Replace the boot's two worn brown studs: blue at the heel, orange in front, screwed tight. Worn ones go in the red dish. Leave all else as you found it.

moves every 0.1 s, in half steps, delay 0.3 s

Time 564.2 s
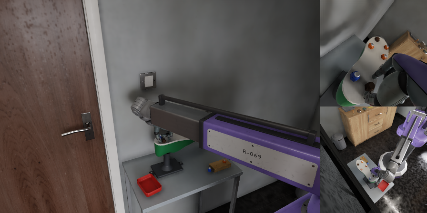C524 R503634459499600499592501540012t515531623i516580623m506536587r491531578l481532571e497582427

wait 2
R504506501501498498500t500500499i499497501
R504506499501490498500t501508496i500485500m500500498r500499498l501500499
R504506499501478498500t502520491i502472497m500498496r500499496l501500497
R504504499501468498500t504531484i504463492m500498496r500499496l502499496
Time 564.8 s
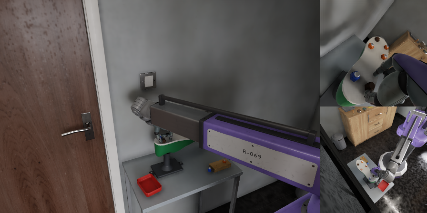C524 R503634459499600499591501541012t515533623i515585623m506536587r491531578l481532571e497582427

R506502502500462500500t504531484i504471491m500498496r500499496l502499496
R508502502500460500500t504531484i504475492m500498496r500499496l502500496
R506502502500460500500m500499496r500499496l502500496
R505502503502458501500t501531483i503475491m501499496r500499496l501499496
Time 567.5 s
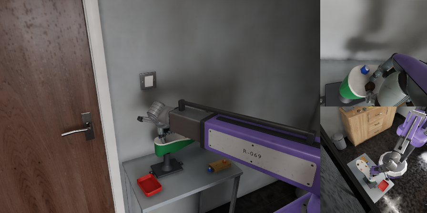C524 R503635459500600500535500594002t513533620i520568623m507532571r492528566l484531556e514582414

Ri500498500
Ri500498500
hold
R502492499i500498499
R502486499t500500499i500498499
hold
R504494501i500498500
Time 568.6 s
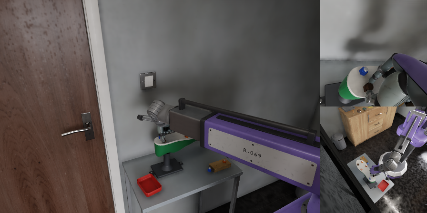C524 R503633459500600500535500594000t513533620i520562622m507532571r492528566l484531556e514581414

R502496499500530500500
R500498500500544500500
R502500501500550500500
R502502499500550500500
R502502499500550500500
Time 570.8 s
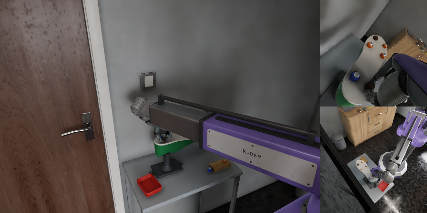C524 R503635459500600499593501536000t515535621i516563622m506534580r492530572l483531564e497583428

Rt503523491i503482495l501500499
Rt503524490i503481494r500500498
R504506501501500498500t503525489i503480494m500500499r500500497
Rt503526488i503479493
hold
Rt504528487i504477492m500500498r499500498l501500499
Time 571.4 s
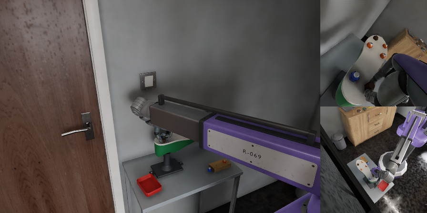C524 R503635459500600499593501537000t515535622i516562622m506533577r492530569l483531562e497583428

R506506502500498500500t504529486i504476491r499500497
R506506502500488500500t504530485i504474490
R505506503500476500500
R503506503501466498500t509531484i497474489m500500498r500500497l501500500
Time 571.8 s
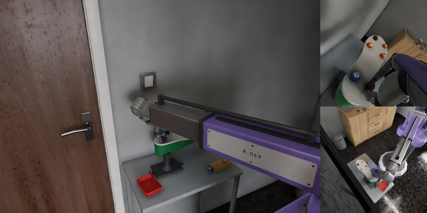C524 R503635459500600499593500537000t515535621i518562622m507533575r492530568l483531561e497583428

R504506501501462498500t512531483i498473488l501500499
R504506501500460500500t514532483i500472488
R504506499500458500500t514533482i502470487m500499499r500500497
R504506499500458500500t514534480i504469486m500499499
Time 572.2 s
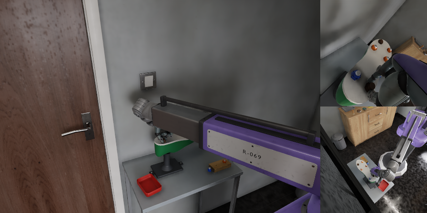C524 R503635459500600500584500554000t509537620i519561622m507533574r492529567l483531559e500583424

R504506499500458500500t513535479i505468486m500499498l501500500
R504506501502460501500t512536479i506466485
R503506503502460501500t510537478i506465484l501500499
R503506503500458500500
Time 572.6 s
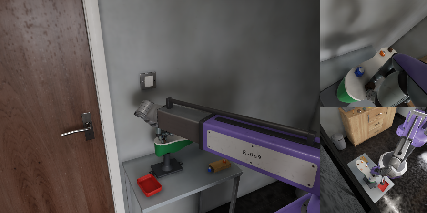C524 R503635459500600499566501575000t514536621i517562622m507532572r492529565l483531558e506583418

R503506503500460500500
R501506502502474501500
hold
Rt504537478m500500499r499500498
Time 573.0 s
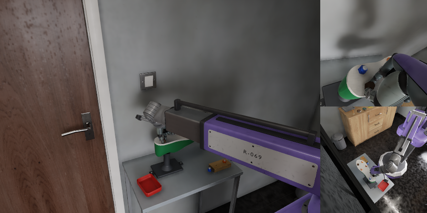C524 R504635459500600499543501590000t518536621i516563622m507532571r492529564l483531557e512583415

hold
hold
R501504504500482500500t502531483i506470488m500500499
R501504504500462500500t501527487i505474491
R501504504500428500500t501524489i504478493
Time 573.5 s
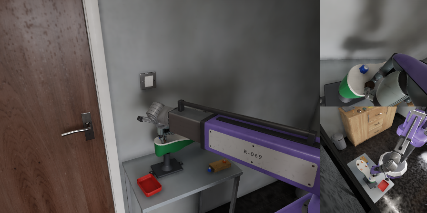C524 R504635459500600500539500592000t519537621i516563622m507532571r492529564l483531557e514583414

R499502504500400500500t500521491i503480494
R501502502500386500500t500519492i503481495
R499500502502384501500t501517493i503483495
R501500502501384502500t501516494i503483496
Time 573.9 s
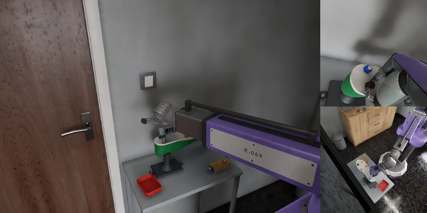C524 R504635459501600499496501600000t517537621i515564622m507532570r492529564l483531557e524582413

R501500502501386502500t502515494i503484496
R500498500501384502500i502485496
R500498500499382504500
R500498500499378504500
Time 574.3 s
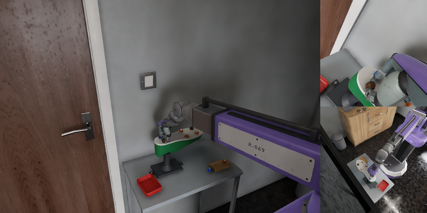C524 R504635459502600500426502567000t516537621i516564623m507532570r492529564l483531557e539582422

R501496498499380504500
R499496498499378502500
R501496498498382501500
R501496496498380499500
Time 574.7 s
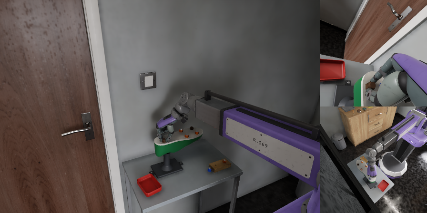C524 R504635460501600501400501492000t514536621i515564622m507532570r492529564l483531557e542582442

R501496496498384499500t504514495i502488497r500500499l501500500
R501496496498416499500t502506498i501495499l501500500
R501494496498460499500t501500500i500501500r499500500l500500501
R503494495r499500500l500500501
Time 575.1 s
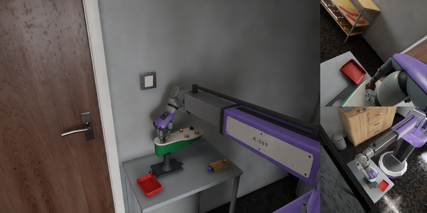C524 R503635460500600501438501422000t514535621i516563622m507532570r492529564l483531557e530582461

Rt500501499i500502500l501500500
R502498499500500500500t501501499i500502500l501500500
Rt501500499i500503500
Rt501495499i500506500m500500503r500500503l500500502
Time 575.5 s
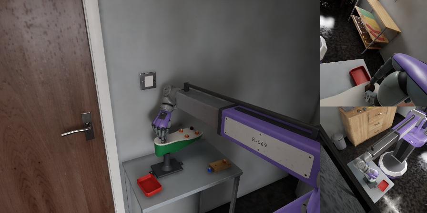C524 R503634459500600500452500412002t513532622i516565622m507532570r492529564l482531557e526582463

Rt501491500i499506501m500501507r500501505l500500506
R502498501500516500500m500501506r500501505l501499507
R502496501500558500500t500496500m500503510l500501506
R502494501500596500500t500499500i500499500m500502507r500500506
R504492499502616501500m500502505r500500506l500501503
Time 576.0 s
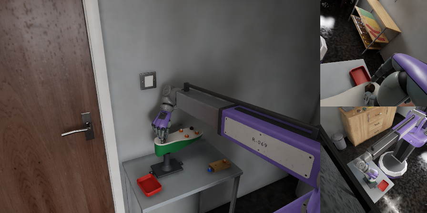C524 R503634459500600500452500412011t515526621i515571623m507533574r492529568l482530561e526582463

R502494499502618501500m500501503
R502494499501620502500m499501505r499502504l500501506
R502494499501620502500
R503494497504618501500
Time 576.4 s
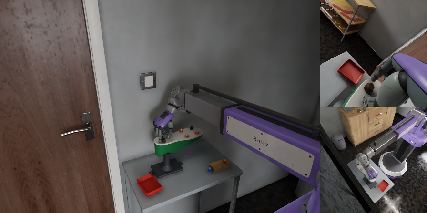C524 R503633460501600500409501459015t515524622i515571623m507535582r492530575l482531566e539581449

R503496497504618501500
R501496498504618501500
R501498498502618501500
R499496498504616501500
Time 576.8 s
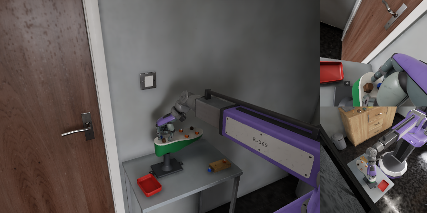C524 R503633459501600499408502539015t515524622i515571623m506536587r491532579l482532570e542581428

R500496500504618499500
R500496500502618499500
R499496502502620499500
R500498500503618497500
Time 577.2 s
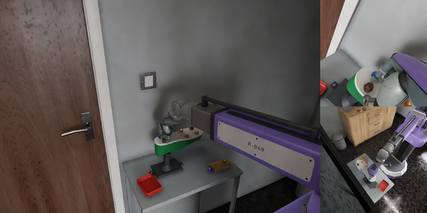C524 R503633459500600498465502594015t515524622i515571623m506536587r491532579l482532571e530581414

R500500500501618496500
R502502501501618496500
R502502501501620498500
R502502501499618498500
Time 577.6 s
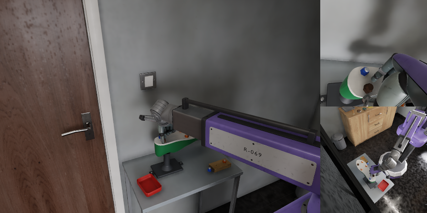C524 R503633459499600499545501589015t515524622i515571623m506536587r491532579l482532571e510581416

R500500500499608498500t500502500i500494499
R502500501499580498500t500504500i500492499
R502500501499550498500t500504500i500494499
R504500499498522499500t500504500i500499500
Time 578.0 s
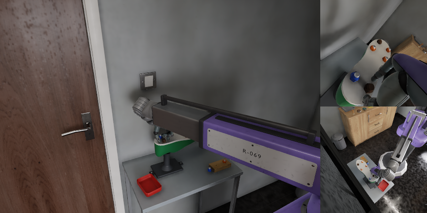C524 R503634459499600500596501529015t515524622i515570623m506536587r491532579l482532571e495582432

Rt500504500
R502498499
Rt500504500i500499500
Rt500504501i500498500
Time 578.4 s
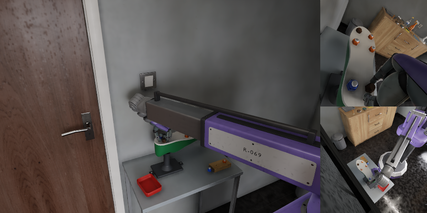C524 R503635460500600500600500498007t515528622i515564622m506536587r491532579l482532571e493582438

Rt500504500i500497499
R502498499500498500500t500499500i501496499
R504498499500486500500t500502499i500499500
R504498499500470500500t501508497i501494499m500500498r500499497l501500499
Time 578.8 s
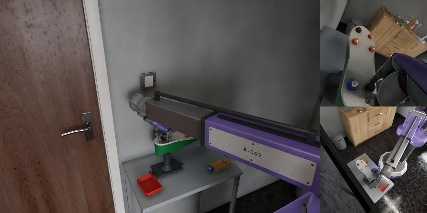C524 R503634459500600500600500498003t515532622i516564622m506536587r491532579l482532571e493582438

R502498499500438500500t502515495i502488497m501498496r500499496l502499496
R502498499500408500500t501517494i502485496m501498496
R504496499500388500500t501516494m501498496r500499496l502499496
R504496499502384501500m500498496r500499496l502500496
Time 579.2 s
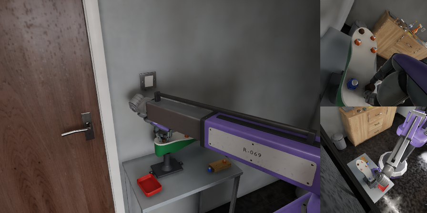C524 R503635460500600499599500513001t515533622i516562622m506536586r491531578l482532570e494582433

R502498499502382501500m500498496r500499496l501500496
R502498499501382502500m500499496r500499496l501499496
R504496499501382502500m500499496r500499496l500499496
R504496499501382502500m500499496r500499496
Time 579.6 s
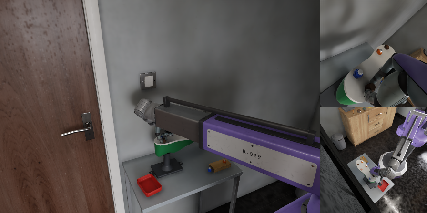C524 R503635459501600499563501577000t516534622i516562622m507533581r491530573l484531564e508582417

R504498499501382502500m500499496r500499496
R504498499501386504500t501514495i503485496m500499496r500500496l501501498
R504496501501388504500m500500497r500500496
R504496501499388502500
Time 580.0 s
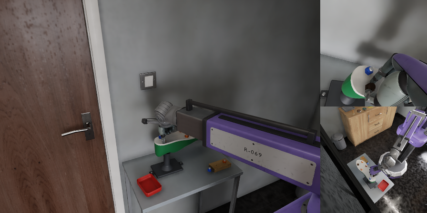C524 R503635459502600499487501599000t515534621i516562622m507532576r491529569l483530559e528582414

R504498501499386502500i502484496m500501498r500500496
R502498501499384504500
R502498501499382504500
R502498501497382503500i501485496m500501498
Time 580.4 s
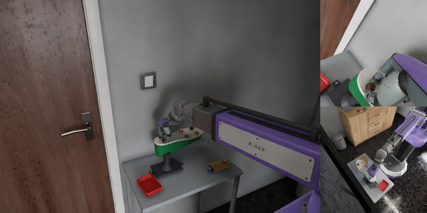C524 R503635459502600500421502561000t515535621i517563622m507532572r492529566l484531557e540582426

R504498501498380501500
R504498501498382501500
R504498501498380499500
R504498501496382499500i502487496
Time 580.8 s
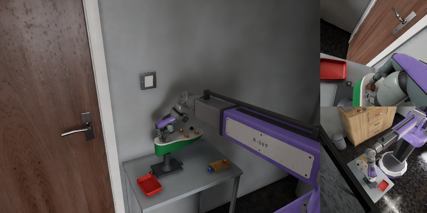C524 R503635459501600501401501486000t515534622i516561622m507533570r492529565l484531556e540582446

R502496501496410499500t501507498i501494499r500500499l500500501
R502494501496454499500t500499500i500499500r500500501l500500501
R502494501498486499500i500499500r499500500l501500500
Rt499499500i500499500r500500499l501500500
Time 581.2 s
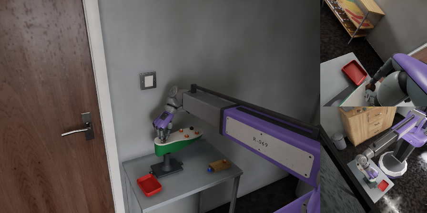C524 R503635459499600501442501418000t515534622i516562622m507533570r492529565l484531556e527582462

Ri500501500r500500499
Rt500498500
Rt500495500i500505501m500500502r500500501l500500502
Rt500492500i499509501m500500506r500500504l499500505
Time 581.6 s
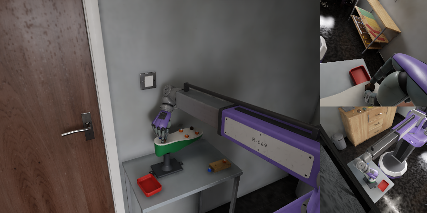C524 R503634460499600500452500412002t515532622i516564622m507533570r492529566l484531556e525582463

Rt500494500i499507500m500500509r500500505l499501510
Ri500503500m500501507r500502508l499501507
R502496499500524500500
R502496499500568500500m500501503r499502505l500501502
R503494497500602500500m500501503l500501506
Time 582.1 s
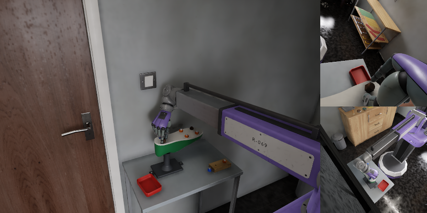C524 R503634460500600500452500412013t515525622i515571623m507533577r492529571l483531563e525582464

R503494497500616500500m499501503
R502492499502618501500m499501503r500500501
R502492499502620501500m500501503
R503494497501618502500m500501503
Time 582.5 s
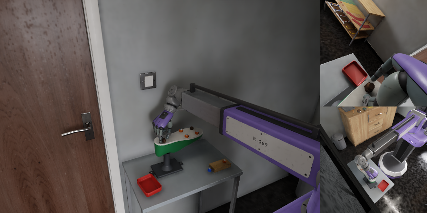C524 R503634460501600500417501445014t515524622i515571623m507534581r491531577l482532568e537581453

R503496497504620501500m500501503
R502498499504620501500
R501496498504618501500
R501496498504618501500m500501501
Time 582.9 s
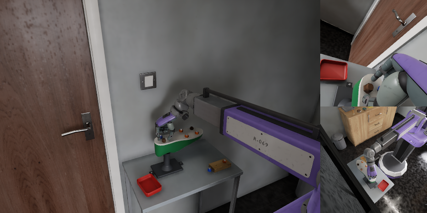C524 R503633460501600499403501523014t515524622i515571623m506535585r491531578l482532570e542581432

R499496498504618499500
R500498500502620499500
R500496500502618499500
R500496500502620499500
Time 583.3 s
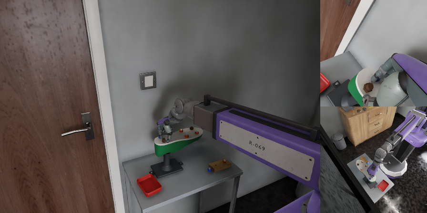C524 R504633459500600498451502587015t515524622i515571623m506536587r491531579l482532570e533581416

R500498500503618497500
R500502500501618496500
R502502501501618496500
R502502501501620498500
